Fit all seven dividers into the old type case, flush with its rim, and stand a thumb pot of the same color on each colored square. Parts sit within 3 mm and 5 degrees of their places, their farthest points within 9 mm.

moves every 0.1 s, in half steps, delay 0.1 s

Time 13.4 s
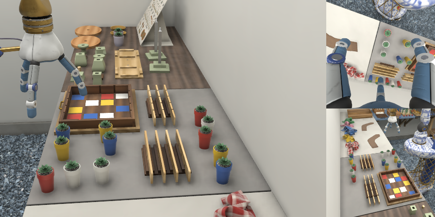C526 R441587443501600500508500600142t500418647i571541647m429541647e363499439

hold
B500503501
B501509505
B503518509
B505528514
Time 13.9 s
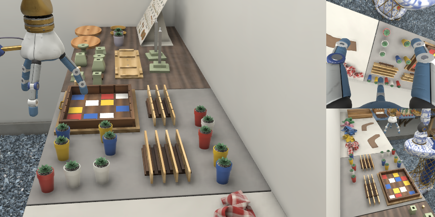C526 R441587446501600500507500600142t500418647i571541647m429541647e363499441

B505536518
B506543522
B507548524
B507551526
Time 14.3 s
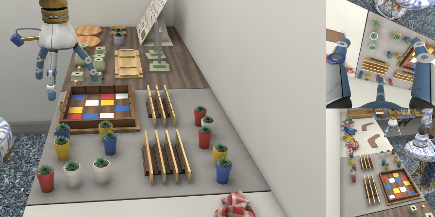C526 R444587468501600500501500600142t500418647i571541647m429541647e366499456

B507553527
B507554527
B507553527
B507550525
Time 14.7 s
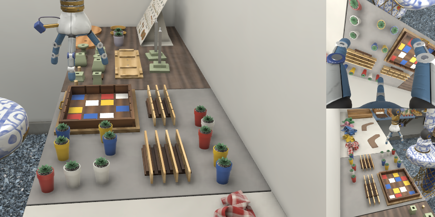C526 R446587499501600500493500600142t500418647i571541647m429541647e369499481

B507546523
B506540520
B504532516
B503523512
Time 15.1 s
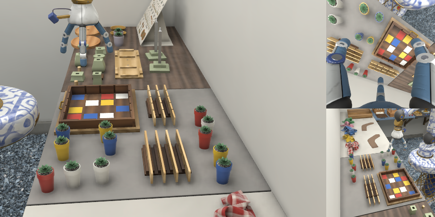C526 R446587525501600500486501599142t500418647i571541647m429541647e371499502

B502514507
hold
hold
R501498497 B500500500
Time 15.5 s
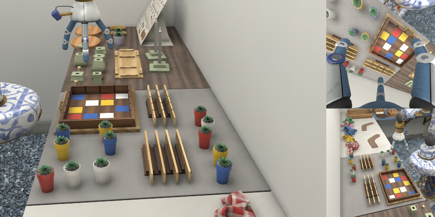C526 R445587531501600500485501599142t500418647i571541647m429541647e371499510

R507492506t500506500i495497500m505497500
R518484514500502500500t500512500i490494500m510494500
R541484527500506500500t500511500i490494500m510494500
R561488541500510500500t500509499i491495499m509495499
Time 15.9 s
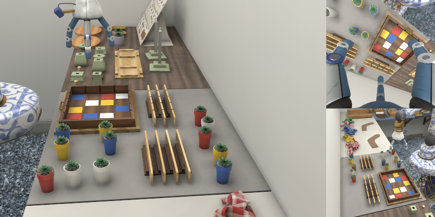C526 R448585533501600500486500599130t500427647i563536647m437536647e372499510

R573494551500512500500t500506500i491495500m509495500
R576496552500514500500t500505500i490495500m510495500
R576498552502516499500t500506500i490494500m510494500
R576500552502518499500t500507500i490494500m510494500
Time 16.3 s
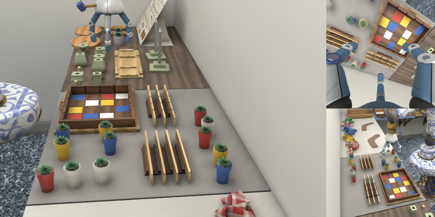C526 R463583544500600499495501600108t500435647i552530647m448530647e387502515

R576500552501518497500t500508500i490494500m510494500
R576500552501518497500t500508500i490494500m510494500
R576504552502518499500t500508500i490494500m510494500
R575512550500520500500t500508500i490494500m510494500
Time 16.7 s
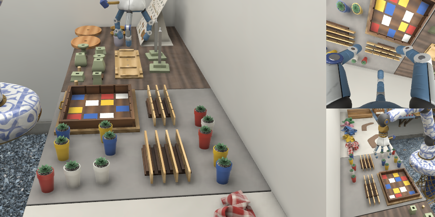C526 R479583556500600500509500600083t500445647i540523647m460523647e404510522

R573524551499520498500t500509500i489494500m511494500
R570534548501518497500t500510500i489494500m511494500
R566546543501516497500t500512500i489494500m511494500
R560556539501514497500t500512500i495497500m505497500
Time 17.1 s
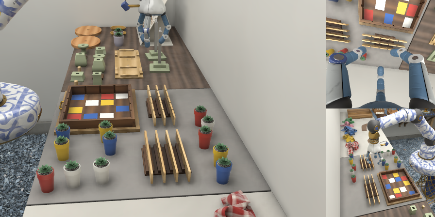C526 R494589567500600500523500597057t500456647i528516647m472516647e420524531

R550568534501512497500t500512500i495497500m505497500
R544576530501510497500t500513500
R536580522502508499500t500505498i491494497m509494497
R529584519502506499500t500502500i499499500m501499500
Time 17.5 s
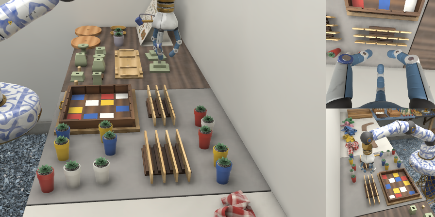C526 R505604575500600500531500595037t500472647i522513647m478513647e431541538

R521588515501506497500t500503499i498499499m502499499
R515590511499504498500t500503501i503502501m497502501
R511588506500504500500
R508586505
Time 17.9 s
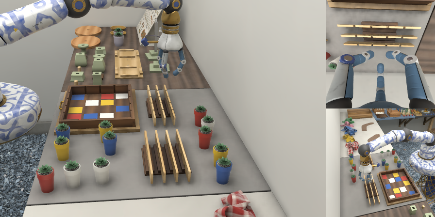C526 R509624578500600500534500594032t500474646i520512646m480512646e436554541

R503574503502502499500
R501560502
R500536500499502498500
R502516499
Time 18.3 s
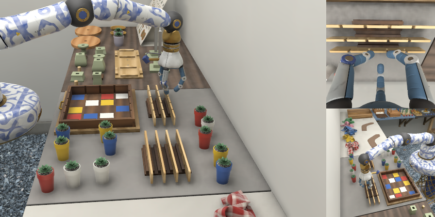C526 R510639578500600500536500593034t500475647i521512646m479512647e438561542

R500504500
hold
hold
R497506493t500503500i499499500m501499500
R493514488t500507498i492496497m508496497
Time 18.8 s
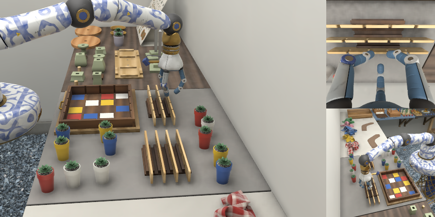C526 R510640578500600500536500593034t500475647i521512646m479512647e438562542

R494520490t500502500i498499500m502499500
R498526494t500504499i496498499m504498499
R499528496t500510496i489493495m511493495
R499524498t500501500i499499500m501499500
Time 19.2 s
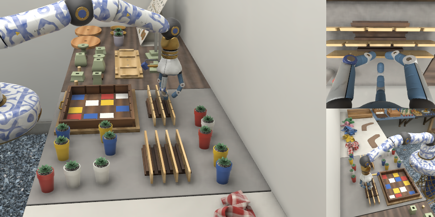C526 R509644576500600500536500593025t500479646i518510646m482510646e438560542

R500512500t500505498i493496497m507496497
R500504500t500494503i506504504m494504504
Rt500496502i505503503m495503503
Ri506504503
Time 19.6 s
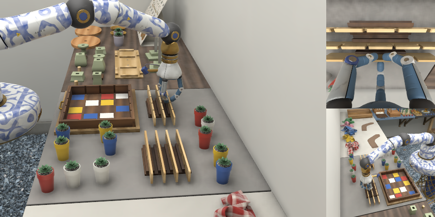C526 R509647576500600500536500593013t500484645i512507644m488507644e438562542

hold
Rt500503500i498499500m502499500
R500500500t500505500i496497500m505497500
R500502500t500505500i495497500
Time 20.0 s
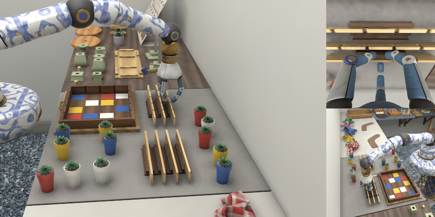C526 R509647576500600500536500593024t500480647i517510647m483510647e438562542

Rt500505500i495497500m505497500
R500502500t500505500i495497500m505497500
R500502500t500505500i495497500m505497500
R500502500t500505500i495497500m501500500
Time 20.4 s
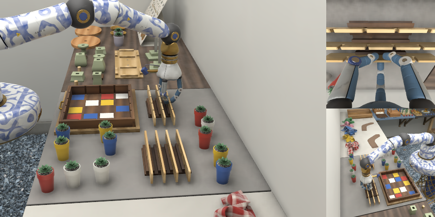C526 R509648576500600500536500593011t500487647i512507647m488507647e438562542

R500502500t500506500i499500500m500500499
Rt500506499i500501499
Rt500503499i497499499m504498498
Rt500509494i486492492m515491492
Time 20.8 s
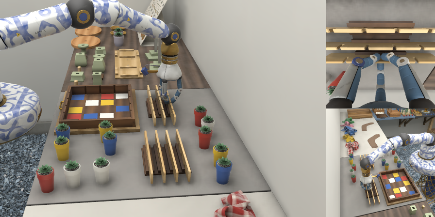C526 R509648576500600500536500593007t500492647i509505647m487508648e438562542

Rt500517489i476486484m526485483
Rt500523484i471484476m532481475
R500500500
hold
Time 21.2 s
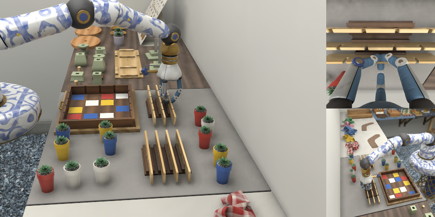C526 R509648576500600500536500593001t500493646i505502645m489507647e438562542

R500496500
R500482500
R496464500
R477442496
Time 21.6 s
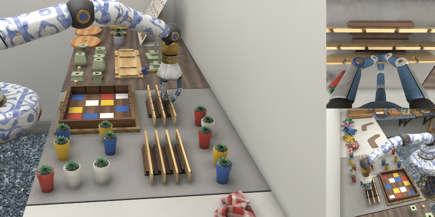C526 R509647576500600500536500593001t500493646i505502645m490507647e438562542

R453430495i473486477
R418438493
R388458492500500500500
R371478488499500498500
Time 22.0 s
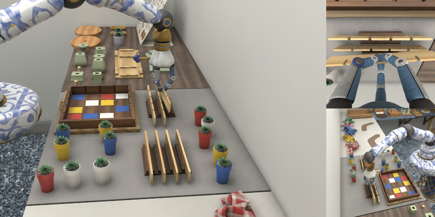C526 R499635575501600500537499593001t500493646i506502645m490507647e431543539

R368492486
R375500488500500500500
R384504489
R411510491
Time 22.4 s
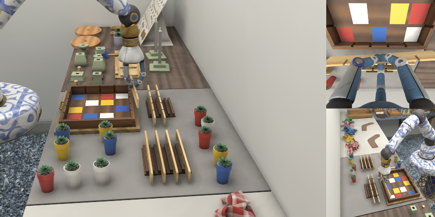C526 R472632572503600501537498593001t500493646i506502645m490507647e415522536

R444516494
R473514497
R491508499500500500500
R498504501
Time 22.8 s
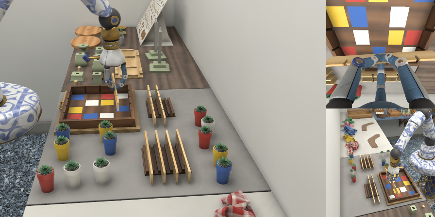C526 R459635570503600501536498593001t500493646i506502645m490507647e408516535

Re498502507
R502500499
hold
R499500498
